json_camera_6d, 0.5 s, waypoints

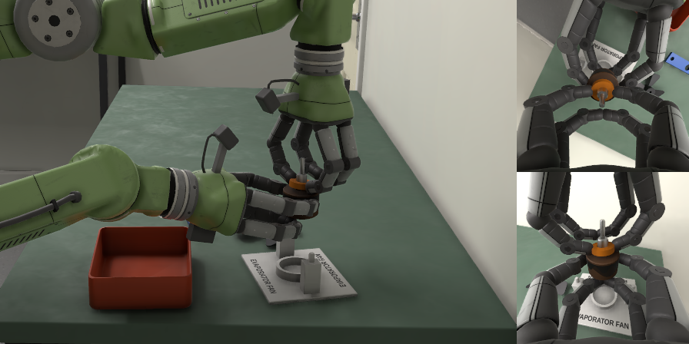R 45 49 1011, 86 14 49, 44 30 -85, 38, tips 18 -27 146, 18 28 146, -18 6 146, -18 -4 146. L 68 19 1017, -3 95 32, -61 -27 75, 23, tips 18 19 131, 18 -20 131, -18 -5 130, -18 6 130. Base. Camera 1306, 3 -95 -32
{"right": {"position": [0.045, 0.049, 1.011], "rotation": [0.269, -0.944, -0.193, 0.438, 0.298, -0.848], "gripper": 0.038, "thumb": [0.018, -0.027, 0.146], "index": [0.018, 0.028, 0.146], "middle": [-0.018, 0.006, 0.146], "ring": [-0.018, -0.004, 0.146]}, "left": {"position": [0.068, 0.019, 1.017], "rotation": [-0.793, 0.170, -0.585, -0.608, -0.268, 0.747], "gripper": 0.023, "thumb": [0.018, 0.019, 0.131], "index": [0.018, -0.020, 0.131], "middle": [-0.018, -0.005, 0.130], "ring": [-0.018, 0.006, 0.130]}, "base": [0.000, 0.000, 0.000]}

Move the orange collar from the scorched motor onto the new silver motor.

{"right": {"position": [0.045, 0.053, 1.012], "rotation": [0.275, -0.943, -0.189, 0.438, 0.298, -0.848], "gripper": 0.023, "thumb": [0.018, -0.004, 0.137], "index": [0.018, -0.006, 0.132], "middle": [-0.018, -0.023, 0.127], "ring": [-0.018, 0.026, 0.125]}, "left": {"position": [0.069, 0.009, 1.013], "rotation": [-0.809, 0.163, -0.564, -0.587, -0.270, 0.764], "gripper": 0.008, "thumb": [0.018, 0.010, 0.126], "index": [0.018, -0.006, 0.124], "middle": [-0.018, 0.006, 0.123], "ring": [-0.018, -0.005, 0.123]}, "base": [0.000, 0.000, 0.000]}
